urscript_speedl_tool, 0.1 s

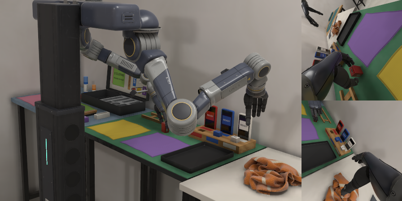R 365 424 1422, 0 100 0, 30 0 95, 96, tips 15 -12 123, 21 106 124, 4 106 125, -13 107 122, -28 104 102. L 82 586 1845, 23 97 13, -49 0 87, 45, tips 15 -16 124, 24 -77 125, 6 -77 126, -10 -41 66, -22 -39 59. Base. Camera 628, 1 25 97, 100 -2 0

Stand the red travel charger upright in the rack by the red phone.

speedl(in_tool([0.000, 0.000, 0.000, 0.00, 0.00, 0.00]), a=5) # right
rq_move(0) # right
set_thumb([0.000, 0.000, 0.000]) # right
set_index([0.000, 0.000, 0.000]) # right
set_middle([0.000, 0.000, 0.000]) # right
set_ring([0.000, 0.000, 0.000]) # right
set_little([0.000, 0.000, 0.000]) # right
speedl(in_tool([0.000, 0.000, 0.000, 0.00, 0.00, 0.00]), a=5) # left
rq_move(186) # left
set_thumb([0.000, -0.080, 0.000]) # left
set_index([0.000, 0.080, 0.000]) # left
set_middle([0.000, 0.070, 0.000]) # left
set_ring([0.000, 0.000, 0.000]) # left
set_little([0.000, 0.000, 0.000]) # left
set_base([0.000, 0.000, 0.00])
